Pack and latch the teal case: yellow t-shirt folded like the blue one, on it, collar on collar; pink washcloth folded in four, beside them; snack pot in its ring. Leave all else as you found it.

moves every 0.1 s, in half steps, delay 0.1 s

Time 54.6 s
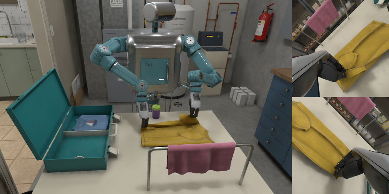C527 R501666479498598520508520402000t514539625i522550626m504550625e441574513 L569653485498598520492480598000t514461625i521449626m506450625e614622552

R503500485507500500500 L503508456504500501500
R502502487507500500500 L503510461504500501500
R501504488 L503512463504500501500
R501506488504500501500 L504516466506500499500
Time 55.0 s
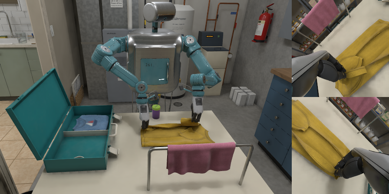C527 R502666476498597524508524403000t514539625i522550626m504550625e442575512 L570655477498597524492476597000t514461625i521449626m506450625e610620547

R501506488506500502500 L503518471506500499500
R501506491507500500500 L502518475506500502500
R500506493506500499500 L503518478504500501500
R499506494504500501500 L501520481504500501500
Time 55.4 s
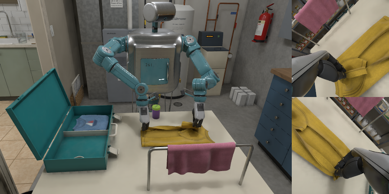C527 R502667474498596528508529404000t514539625i522550626m504550625e444576512 L570659471497596529492471595000t514461625i521449626m506450625e606619543

R499506494504500501500 L500520486504500501500
R501506496504500501500 L500518490504500501500
R501506496504500501500 L500518493
R501506498504500501500 L502516494503500499500
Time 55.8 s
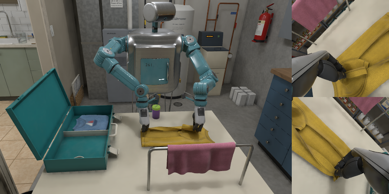C527 R502668473497595532508532406000t514539625i522550626m504550625e445578512 L570663468497595532492468594000t514461625i521449626m506450625e603618541

L502516497
R500504500503500499500 L501512498502500501500
hold
hold
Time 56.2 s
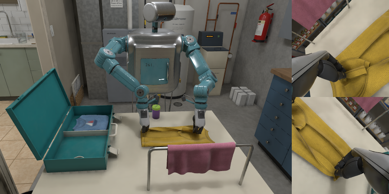C527 R502669473498594534508534406000t514539625i522550626m504550625e446579512 L571666468497594534492466594000t514461625i521449626m506450625e601618540

hold
L500500500
Rt504532485i497482491m500492495 Lt504470485i498520490m499507495
Rt502513494i499500499m500504499 Lt502488494i499504497m499496499
Rt501491499i499514500m500516501 Lt501510499i500487499m499484500
Rt501483500i499519501m501519501 Lt501518500i500481500m500480501
